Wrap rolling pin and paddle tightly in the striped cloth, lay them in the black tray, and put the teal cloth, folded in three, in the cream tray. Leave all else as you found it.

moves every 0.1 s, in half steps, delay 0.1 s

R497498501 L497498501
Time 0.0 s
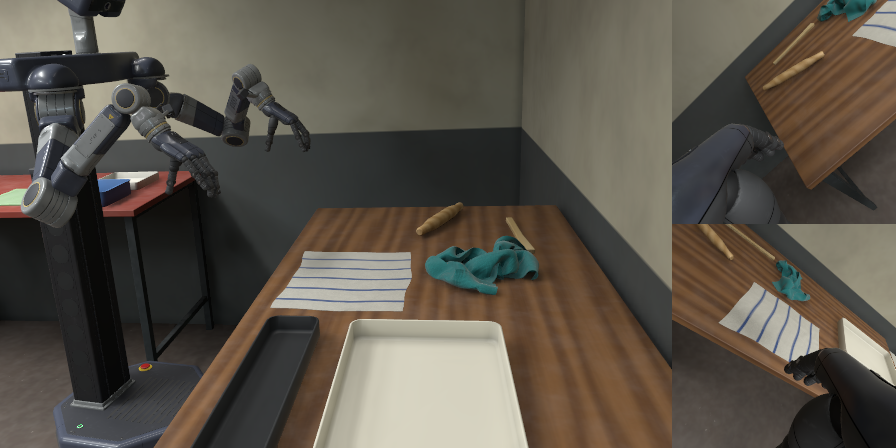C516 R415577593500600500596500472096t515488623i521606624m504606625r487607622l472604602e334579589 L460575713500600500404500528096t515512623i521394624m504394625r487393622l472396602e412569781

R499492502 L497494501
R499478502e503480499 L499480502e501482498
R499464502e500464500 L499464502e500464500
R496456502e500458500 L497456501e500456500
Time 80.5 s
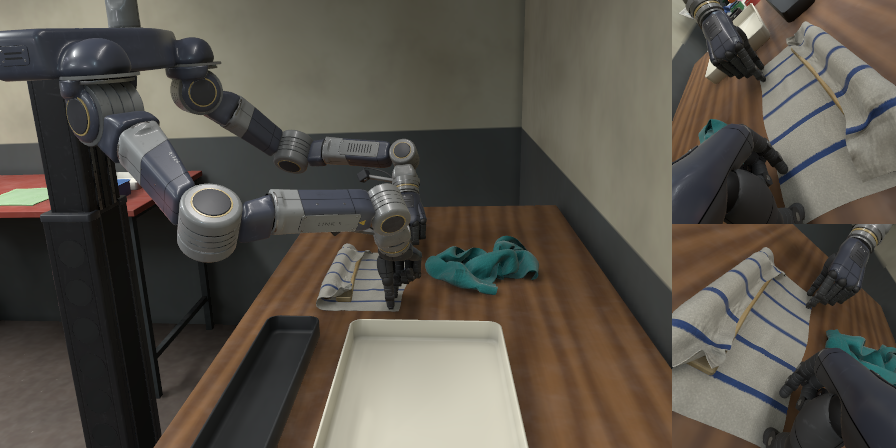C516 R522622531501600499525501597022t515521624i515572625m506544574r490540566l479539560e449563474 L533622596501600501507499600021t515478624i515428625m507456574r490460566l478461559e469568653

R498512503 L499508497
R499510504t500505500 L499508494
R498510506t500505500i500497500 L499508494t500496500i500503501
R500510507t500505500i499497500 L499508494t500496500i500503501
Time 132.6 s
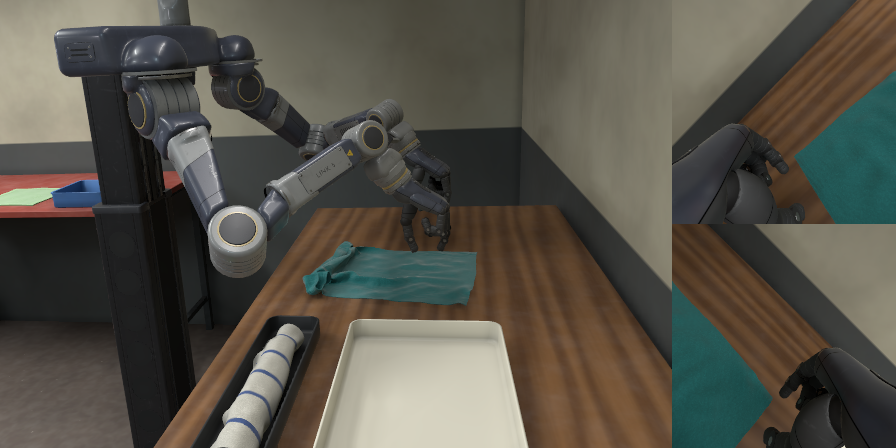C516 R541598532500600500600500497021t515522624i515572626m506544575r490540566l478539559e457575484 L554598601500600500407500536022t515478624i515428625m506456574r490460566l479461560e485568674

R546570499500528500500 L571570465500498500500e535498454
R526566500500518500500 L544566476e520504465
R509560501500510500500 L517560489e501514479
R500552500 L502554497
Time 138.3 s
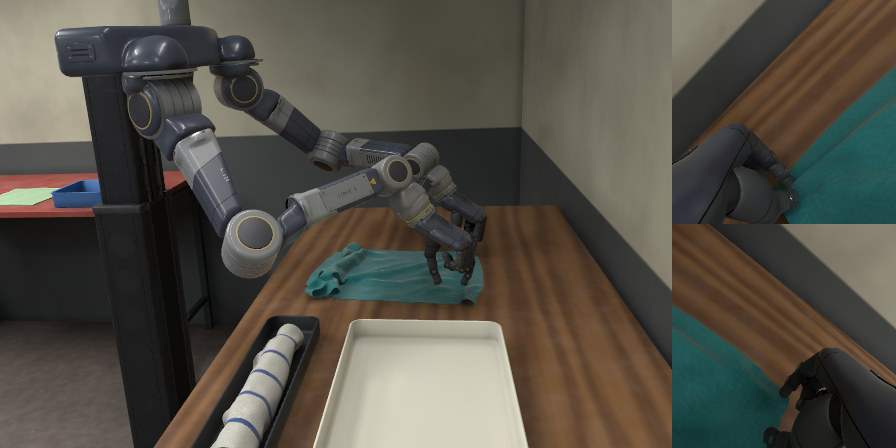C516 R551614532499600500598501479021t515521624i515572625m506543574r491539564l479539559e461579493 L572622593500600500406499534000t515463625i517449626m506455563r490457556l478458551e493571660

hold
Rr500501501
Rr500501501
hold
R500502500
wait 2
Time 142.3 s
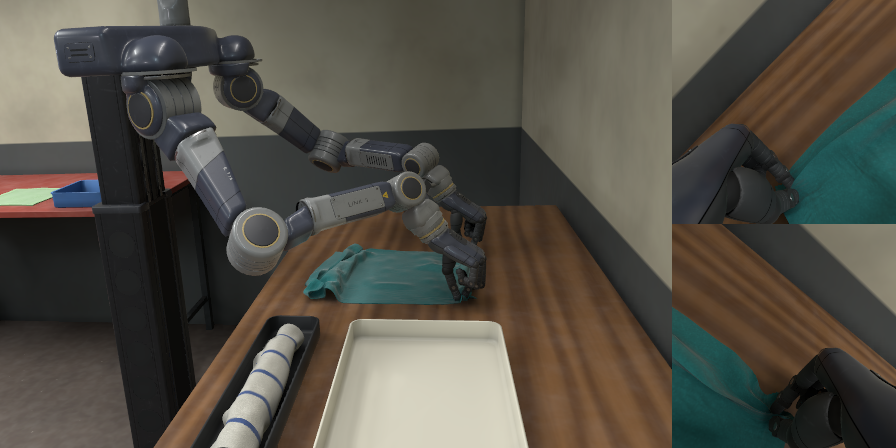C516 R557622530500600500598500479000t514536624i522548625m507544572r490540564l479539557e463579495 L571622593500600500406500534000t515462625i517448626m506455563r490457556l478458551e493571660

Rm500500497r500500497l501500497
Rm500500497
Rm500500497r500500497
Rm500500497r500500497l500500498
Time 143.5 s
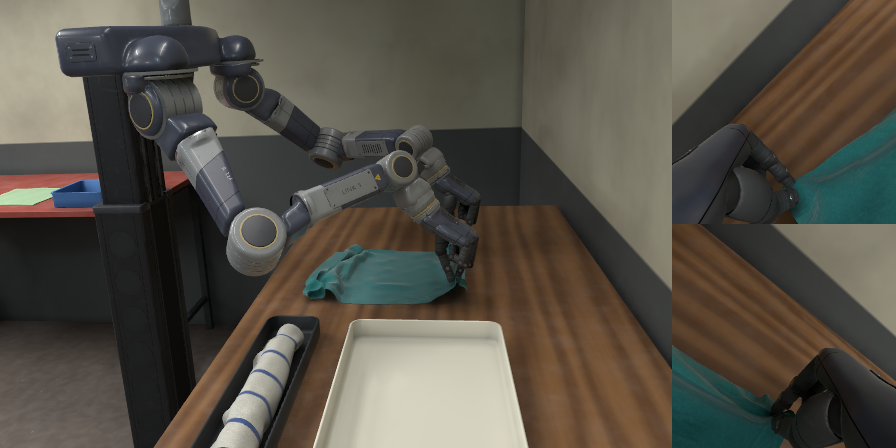C516 R553611531500600500598500479000t511537624i518549625m507545563r490541557l478541551e463578493 L568610594500600500406500534000t514462625i517449626m506455563r490457556l478458551e492569663

Rl500501500
hold
hold
hold
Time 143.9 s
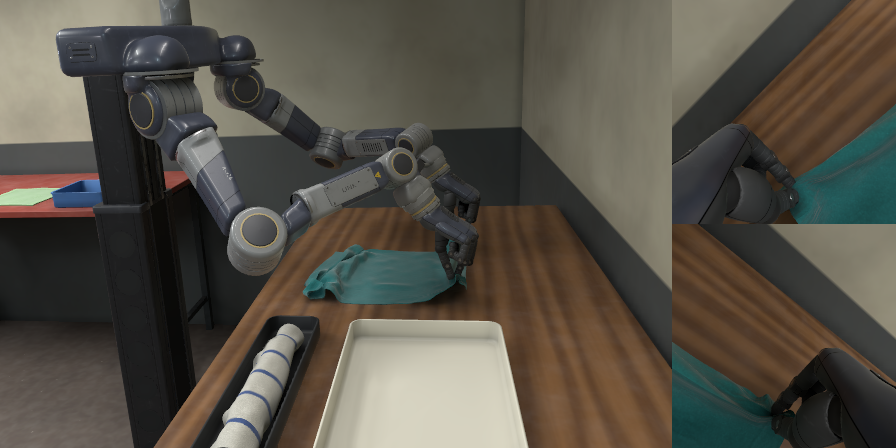C516 R553610530500600500598500479000t511537624i518549625m507545562r490542556l478542551e463578493 L568610594499600500406499534000t514462625i517449626m506455563r490457556l478458551e492569663

R496498499
L497500501
L497500501
hold
R497498501
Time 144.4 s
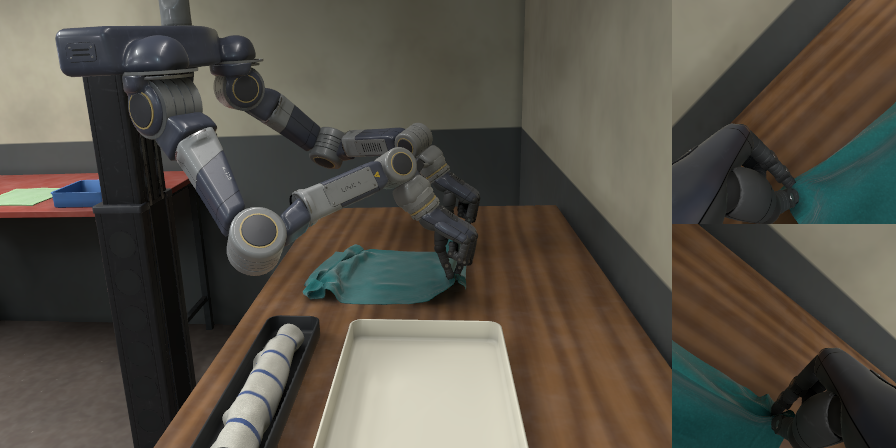C516 R553610530500600500598500479000t511537624i518549625m507545562r490542556l478542551e463578493 L568610594499600500406499534000t514462625i517449626m506455563r490457556l478458551e492569663

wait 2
R489458488501492496500e497488479 L487458487498500496500e509486504
R480416473500484493500 L476416475498500492500e517476506
R474400466499482490500 L470400469499502490500e521472501
R476402468499484490500 L470400466497502491500e524470496
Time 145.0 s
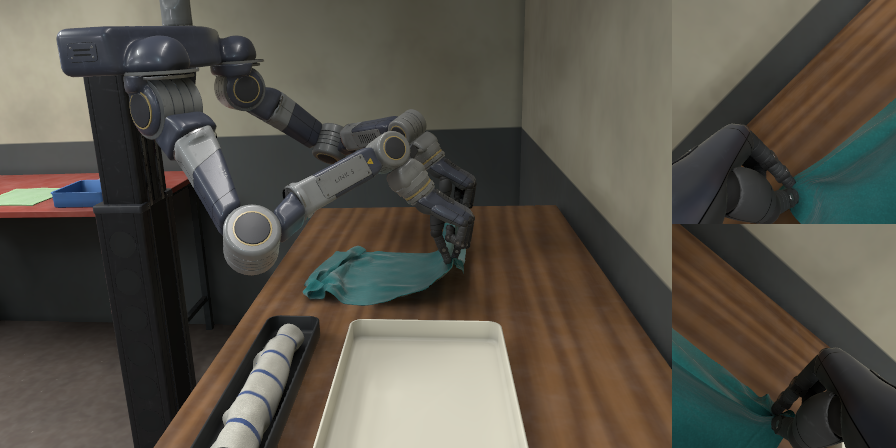C516 R550598527503600500599496487000t511537624i518549625m507545562r490542556l478542551e461576489 L565599591503600499406504535000t514462625i517449626m506455563r490457556l478458551e494566664

R477404469500484493500 L472402470495502492500e527466491
R479404470500484493500 L474406471497504493500e529462488
R479404470500486493500 L475404469499504494500e533458483
R477404469499486494500 L474402471499504494500e535454480
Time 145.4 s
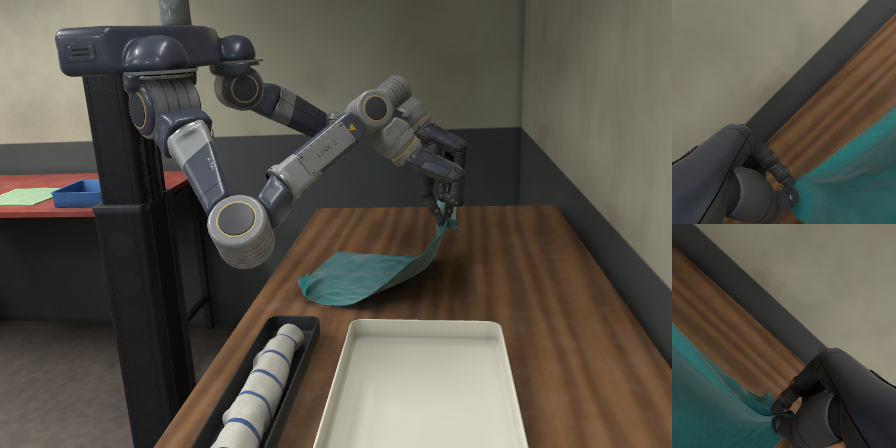C516 R545574519511599500599489500000t511537624i518549625m507545562r490542556l478542551e459568479 L559574582510599496408511537000t514462625i517449625m506455563r490457556l478458551e501557662

R477402469501488496500 L472404470498504496500e534450477
R479402470501488496500 L474404471498504496500e533446471
R479404470499488497500 L474404471498504496500e530444472
R479404470501490498500 L474404471497504498500e528442468
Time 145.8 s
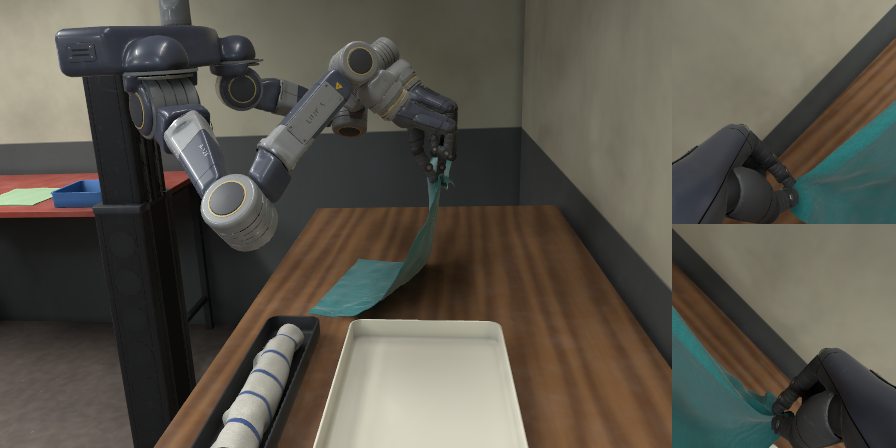C516 R541555513514599501599486509000t511537624i518549625m507545562r490542556l478542551e461560474 L554555576513599495409514539000t514462625i517449625m506455563r490457556l478458551e507548658

R479404470501492498500 L474402471498506499500e526438464
R479404470501492498500 L475402472498506499500e522434462
R477402469501492498500 L475404472499506497500e518432462
R477402469501492498500 L474404471499506497500
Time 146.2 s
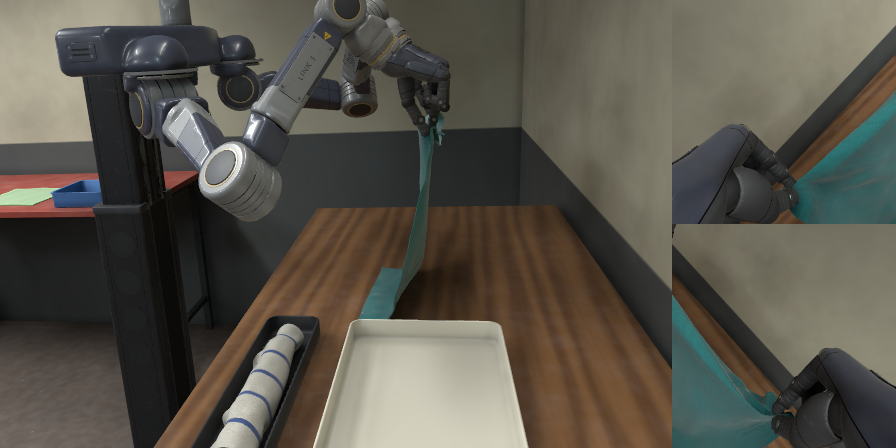C516 R537531505516599503597484516000t511537624i518549625m507545562r490542556l478542551e463543468 L548531569515599493411516543000t514462625i517449625m506455563r490457556l478458551e514530648

R479404470499494497500 L474404471498508499500
R479404470498494499500 L475404472498508499500
R478404471500494500500e491414485 L475404472501508498500
R480410475500496500500e481416485 L476410475501508498500e493430462
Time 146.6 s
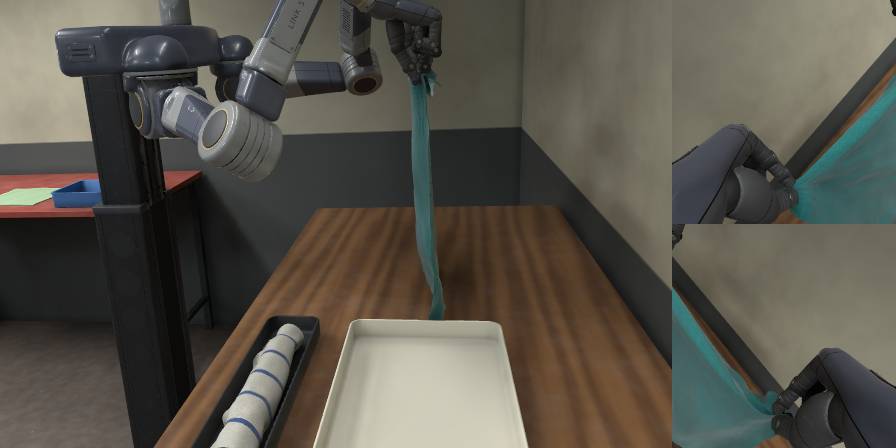C516 R533512498517599504596483521000t511537624i518549625m507545562r490542556l478542551e465532466 L543512562515599492414517548000t514462625i517449625m506455563r490457556l478458551e515519640

R486444484 L483444486
L494480498498502499500
L501500503
hold
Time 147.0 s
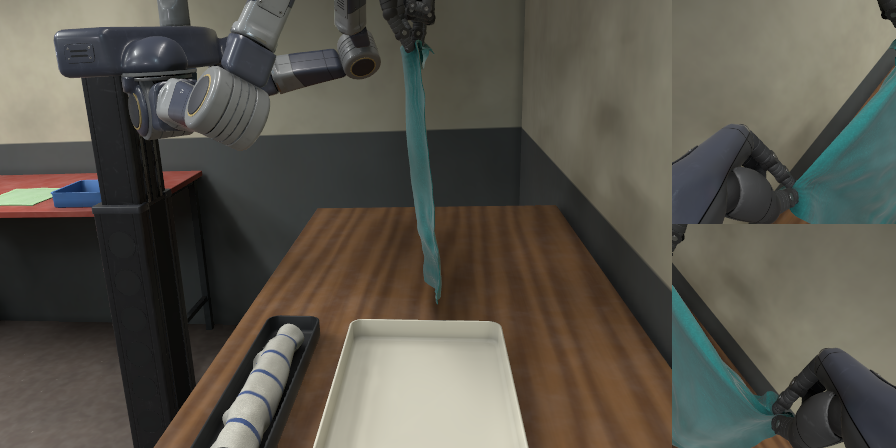C516 R531502495516599504596483522000t511537624i518549625m507545562r490542556l478542551e462521464 L540502559515598491416518551000t514462625i517449625m506455563r490457556l478458551e514509635

hold
hold
L495498504
hold
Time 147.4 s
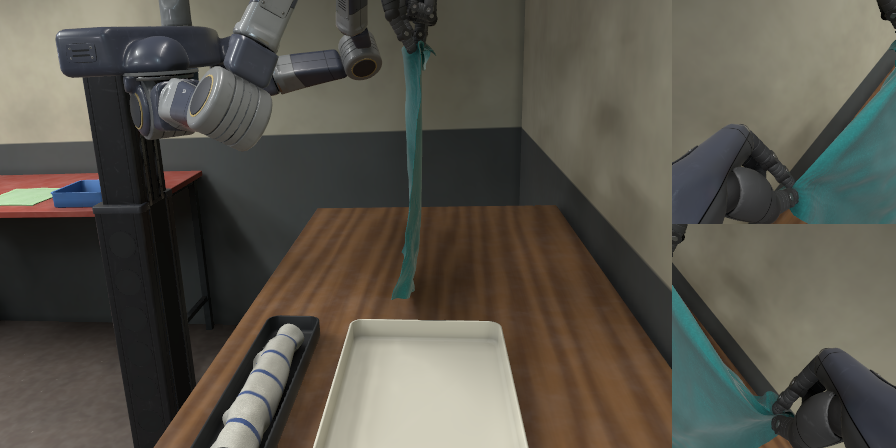C516 R531503495516599504596483522000t511537624i518549625m507545562r490542556l478542551e462521464 L541503559515598491415518550000t514462625i517449625m506455563r490457556l478458551e514509635

R498498503500498500500 L497500505
hold
hold
hold
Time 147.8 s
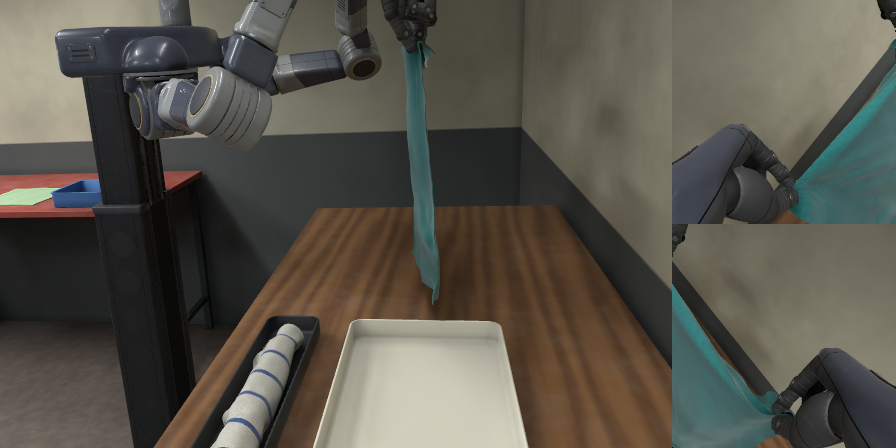C516 R531503495516599504596483522000t511537624i518549625m507545562r490542556l478542551e462521464 L541503560515598491415518550000t514462625i517449625m506455563r490457556l478458551e514509635

R496498502
hold
hold
hold
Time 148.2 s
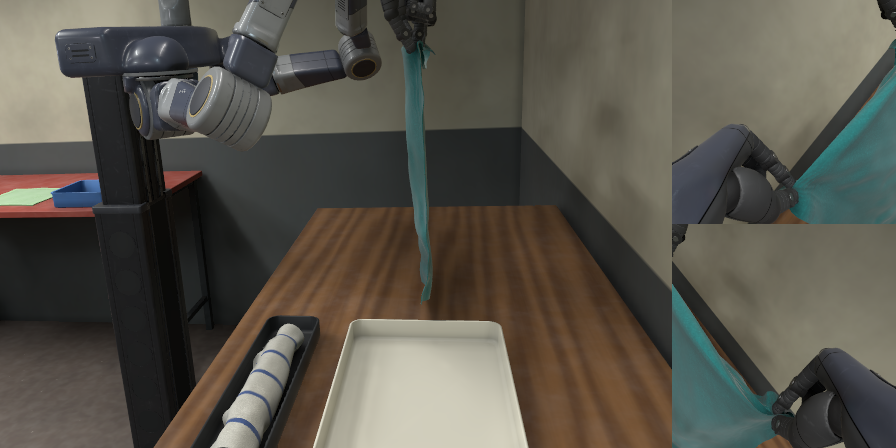C516 R531502495516599504596483522000t511537624i518549625m507545562r490542556l478542551e462521464 L541503559515598491415518550000t514462625i517449625m506455563r490457556l478458551e514509635

B499495500
B498487500
L497498498 B496478500
B494469500
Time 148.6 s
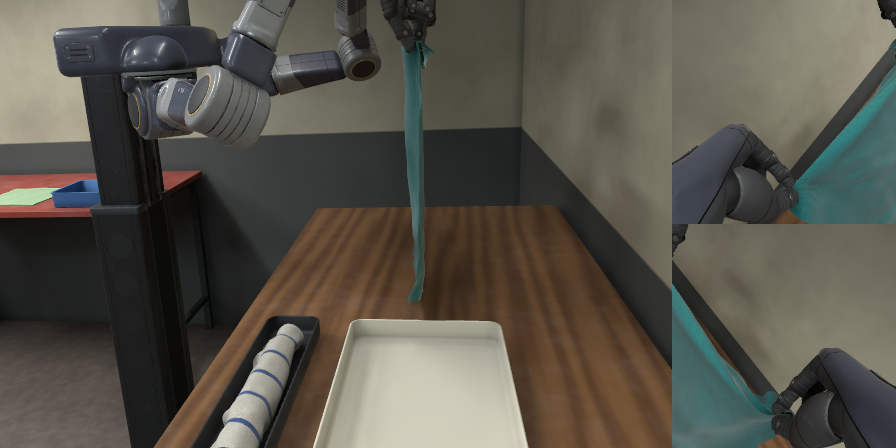C516 R530502492516599504596483523000t511537624i518549625m507545562r490542556l478542551e460521459 L539503556515598491415518550000t514462625i517449625m506455563r490457556l478458551e512509630

B492461500
B491454500
B491449501
B490445501
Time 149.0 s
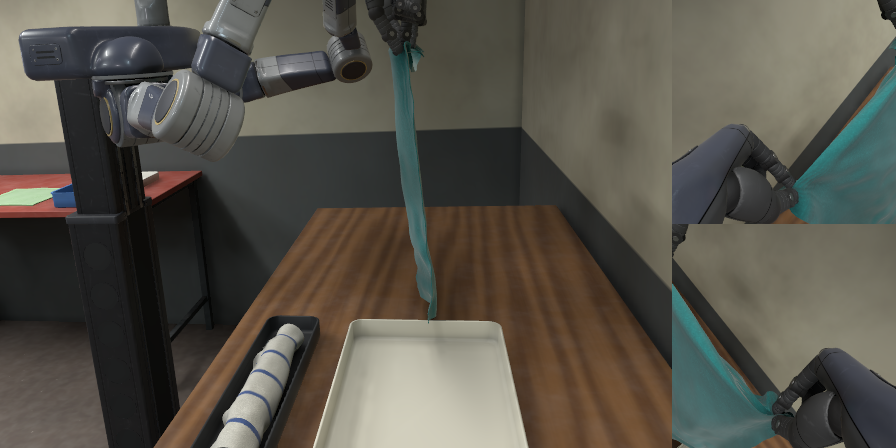C516 R522502472516599504596483523000t511537624i518549625m507545562r490542556l478542551e453521440 L532502536515598491415518550000t514462625i517449625m506455563r490457556l478458551e505509611

B489443500
B489441500
B489441501
B489442501
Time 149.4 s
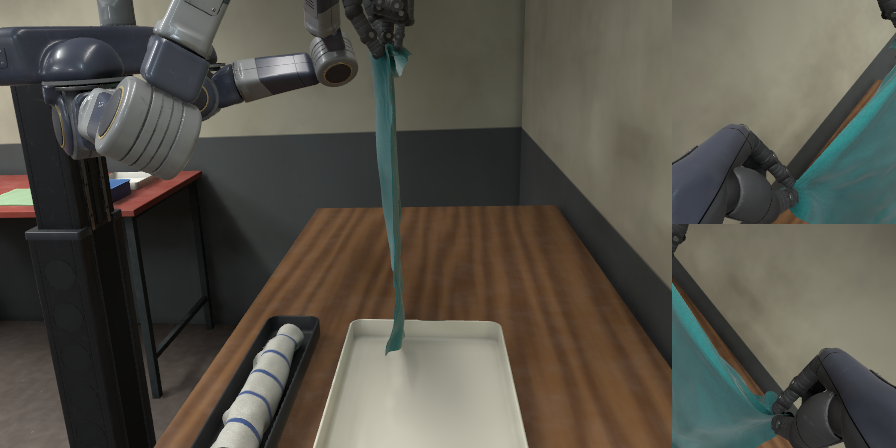C516 R514502450516599504596483523000t511537624i518549625m507545562r490542556l478542551e447521421 L524503514515598491415518550000t514462625i517449625m506455563r490457556l478458551e498509593

B489445500
B490449500
B492455500
B493462500
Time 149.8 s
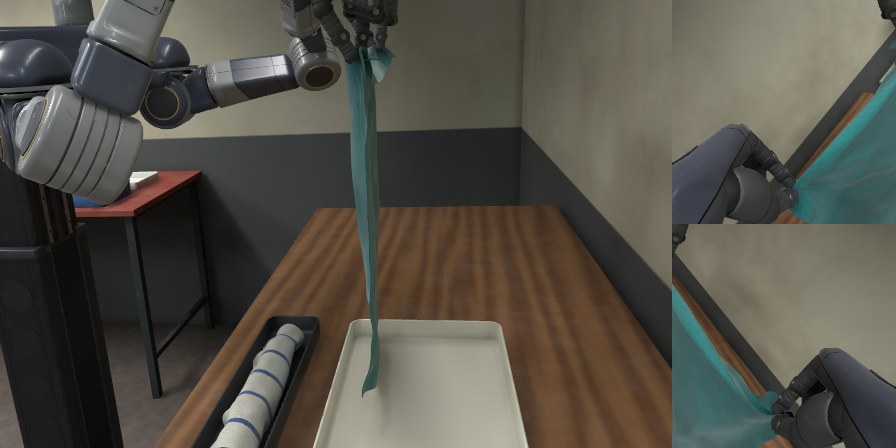C516 R506503426516599505596483523000t511537624i518549625m507545562r490542556l478542551e438521398 L515503490515598492415518550000t514462625i517449625m506455563r490457556l478458551e489509569

B494469500
B496477500
B497485500
hold
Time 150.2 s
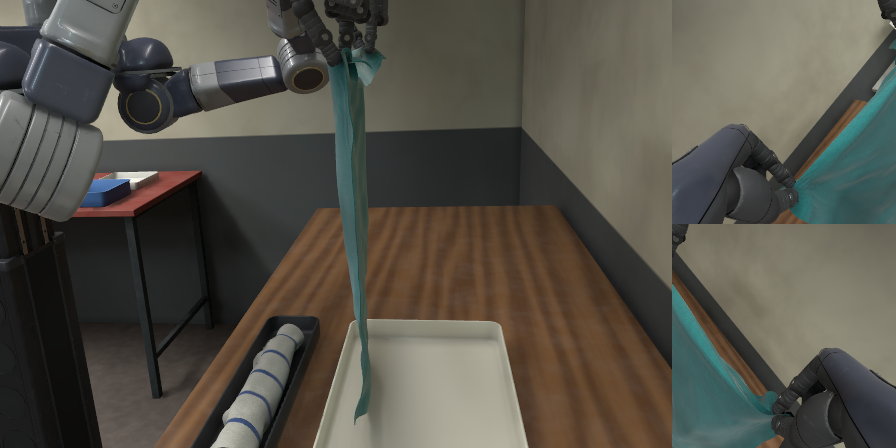C516 R502503414516599504596483523000t511537624i518549625m507545562r490542556l478542551e434521384 L511503478515598491415518550000t514462625i517449625m506455563r490457556l478458551e484510556

hold
hold
hold
hold
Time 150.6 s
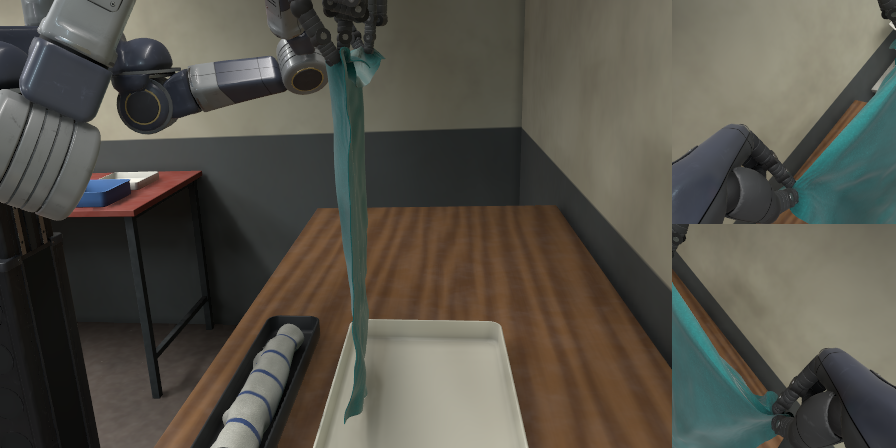C516 R502502415516599504596483523000t511537624i518549625m507545562r490542556l478542551e433521383 L511503479515598491415518550000t514462625i517449625m506455563r490457556l478458551e484510554

hold
hold
hold
hold
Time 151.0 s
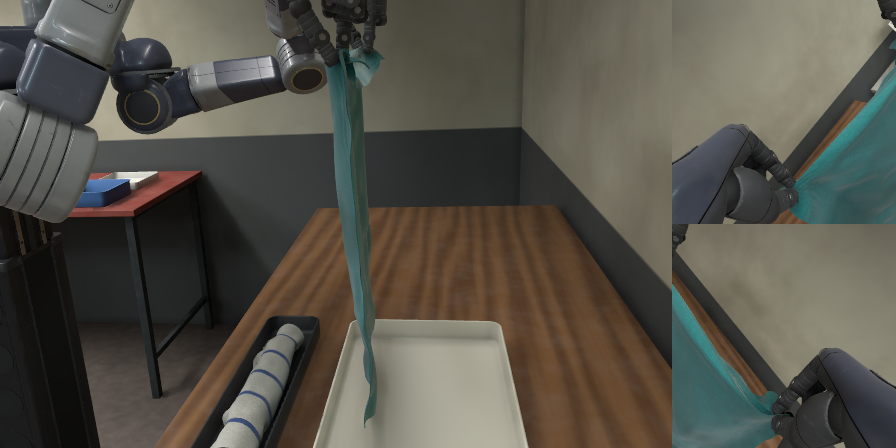C516 R501503414516599504596483523000t511537624i518549625m507545562r490542556l478542551e433521383 L511503478515598491415518550000t514462625i517449625m506455563r490457556l478458551e484509554

hold
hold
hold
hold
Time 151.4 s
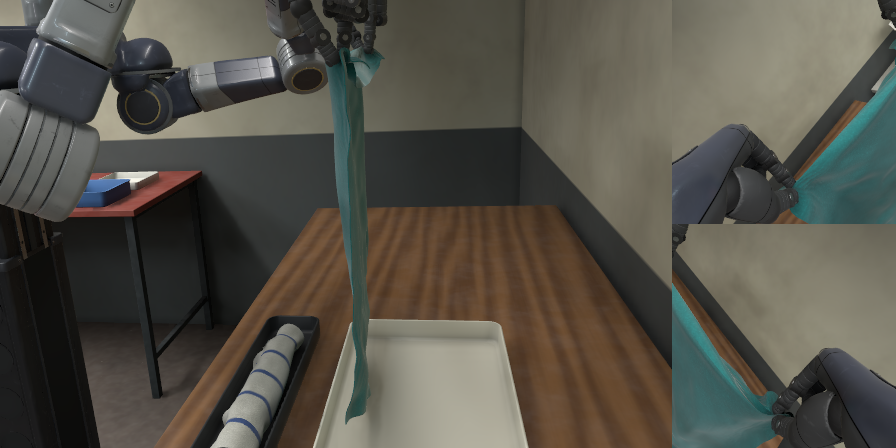C516 R501503414516599504596483523000t511537624i518549625m507545562r490542556l478542551e433521383 L511503478515598491415518550000t514462625i517449625m506455563r490457556l478458551e484509554

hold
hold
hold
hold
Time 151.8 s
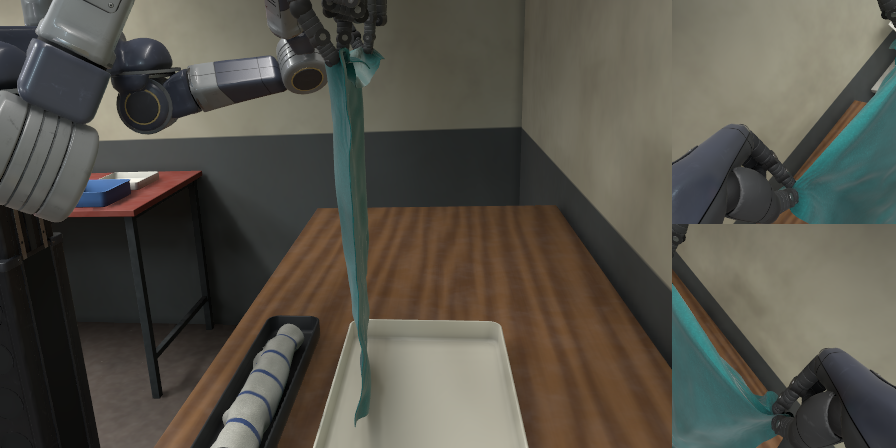C516 R501503414516599504596483523000t511537624i518549625m507545562r490542556l478542551e433521383 L511503478515598491415518550000t514462625i517449625m506455563r490457556l478458551e484509554

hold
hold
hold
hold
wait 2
